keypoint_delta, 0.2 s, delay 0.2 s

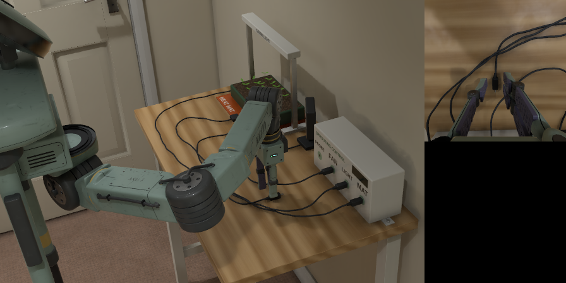R 59 947 1241, 0 100 0, -29 0 96, 32. Camera 1811, -5 54 84, 100 9 0

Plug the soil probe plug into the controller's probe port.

R500523500
